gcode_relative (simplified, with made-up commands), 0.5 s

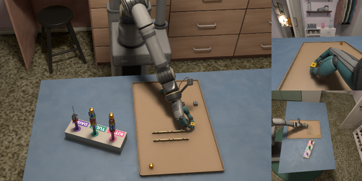R 605 200 864, 28 65 -71, 92 -39 0, 4, tips 13 26 104, 13 49 105, 5 37 57. Base. Camera 1371 -81 1852, -70 5 -71, 8 100 0

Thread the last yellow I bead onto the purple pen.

G91 G1 X-1.3 Y-84.1 Z54.9 A-0.1 B0.0 C-16.3 S0.0
M100 (thumb) 0.0 -5.0 1.2
M100 (index) -1.0 5.1 1.6
M100 (middle) 0.1 1.2 -2.3
